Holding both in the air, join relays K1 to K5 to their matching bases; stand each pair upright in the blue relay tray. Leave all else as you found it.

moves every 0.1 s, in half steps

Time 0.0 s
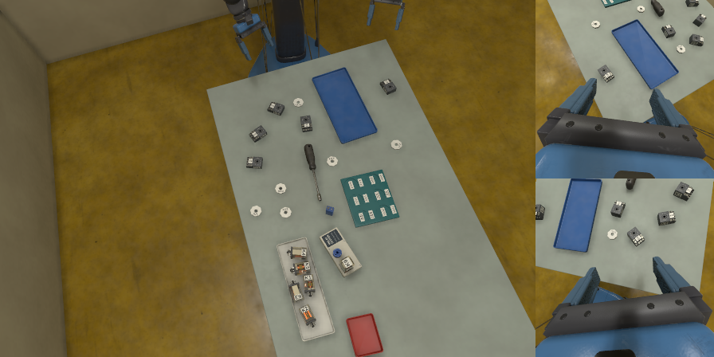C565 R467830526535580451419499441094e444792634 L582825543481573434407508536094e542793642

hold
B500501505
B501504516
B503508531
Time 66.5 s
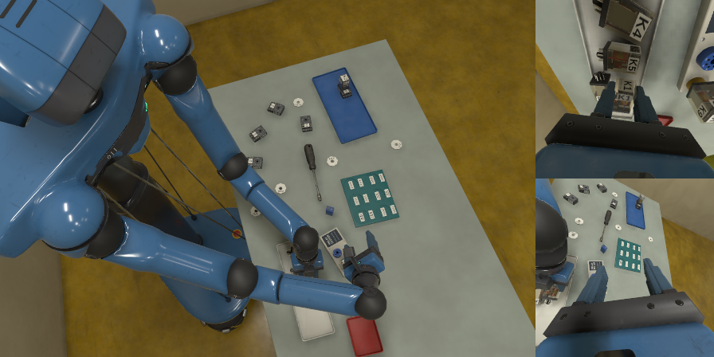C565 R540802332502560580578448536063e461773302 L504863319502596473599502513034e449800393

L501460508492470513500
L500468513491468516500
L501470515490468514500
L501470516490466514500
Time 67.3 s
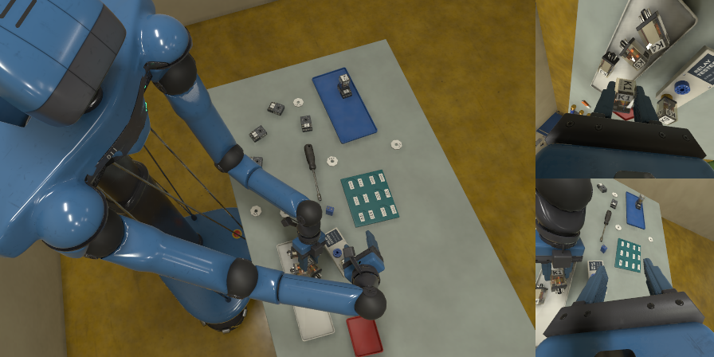C565 R540802332502560580578448536063e461773302 L505847327498590457575530559034e445803402

L503472522491468516500
L501474523491470516500
L504472524489470518500
L504472524487468519500
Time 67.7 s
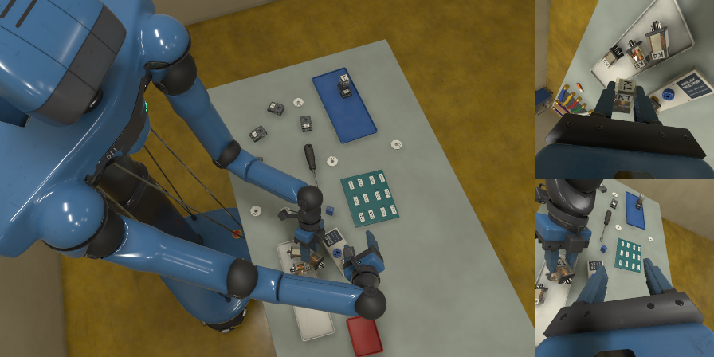C565 R540802332502560580578448536063e461773302 L506841332498586449554544571034e443805406

L504470524487468519500
L502472525489470518500
L503470527489470518500
L505470526487470519500
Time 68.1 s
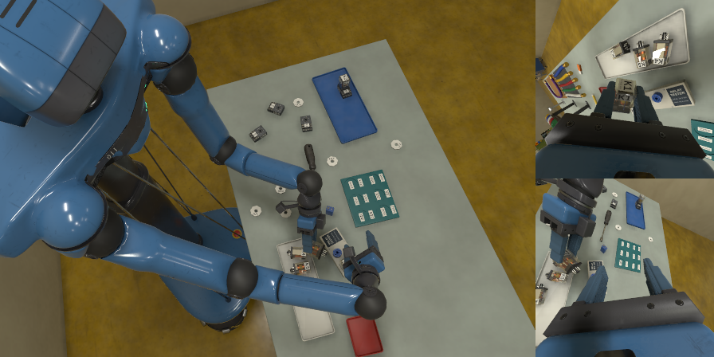C565 R540802332502560580578448536063e461773302 L506836337499581442532556577034e440806411

L505470526486472520500
L505470526487472519500
L505470526488472521500
L505470526486472522500
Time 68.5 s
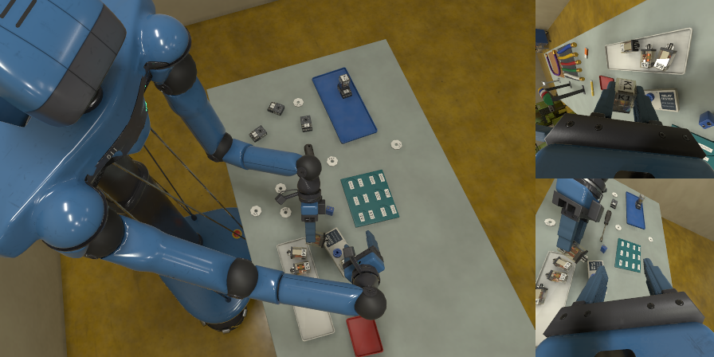C565 R540802332502560580578448536063e461773302 L507828344501574432502568574034e437807414

L503468527486472522500
L503468528486472522500
R498502501 L505468528486474522500
R495514504497498499500 L505466528484474522500
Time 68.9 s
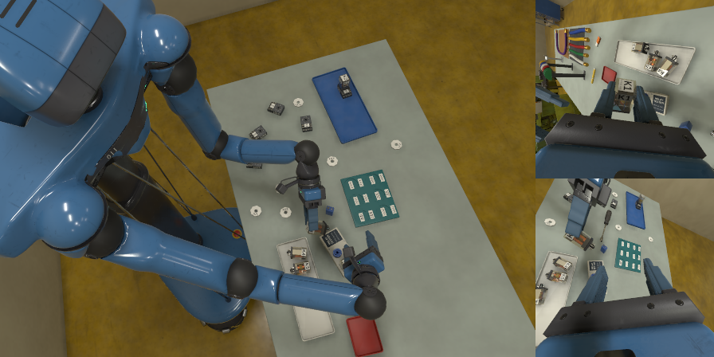C565 R540802332502560580578448536063e461773302 L508822349504567426478573565034e434807416

R491532510496496499500 L506466530484474522500
R480558522492492501500 L506466530484476522500
R470580531489488499500 L506466530482476523500
R460590539488484502500 L505464532483476525500
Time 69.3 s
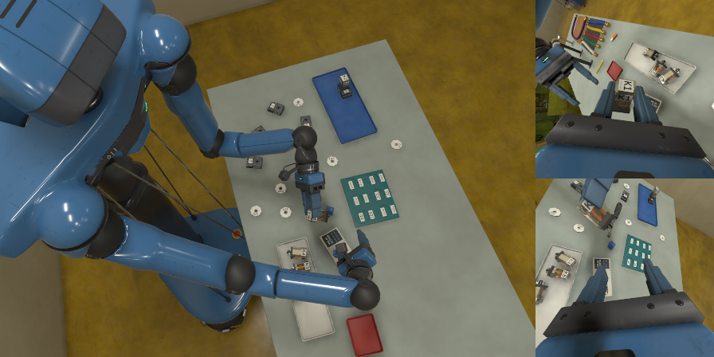C565 R535817337496565576574451546063e458777305 L510814357509557418451574546034e431807418

R453590543487484504500 L505464532483478525500
R449586549487482504500 L506464532483478525500
R446580552487480504500 L506464532483478525500
R441574556487480506500 L505462534483478525500
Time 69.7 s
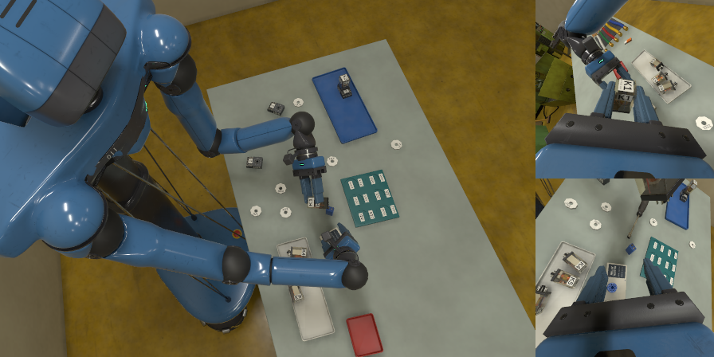C565 R524834347485571569569458559063e454782312 L511806363512549414433569529034e429807419

R437568557487480506500 L506460536481480525500
R432562561488480508500 L506460536479482526500
R429556564489480510500 L506460536479482526500
R427550565489480510500 L506458538482482527500
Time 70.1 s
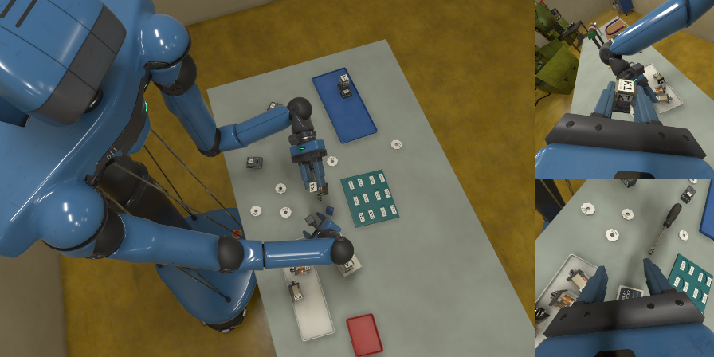C565 R509848360470575558561468572063e449787321 L512798371517538409418556508034e429807419

R425544565487480511500 L506458538482484527500
R423536566487480513500 L506456538479486526500
R419530567487482513500 L507454540477486527500
R417524566485482513500 L508454542480486528500
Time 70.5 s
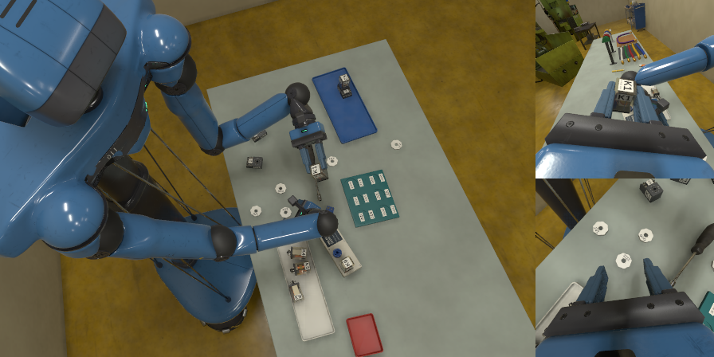C565 R489857376454578543550483585063e443790330 L514787381522526406407535488034e431807420

R414518565485482513500 L506454544480488530500
R417512562485484513500 L506454544480490528500
R422508556485486511500 L507456540481490525500
R442504541490490508500 L504468530486494520500
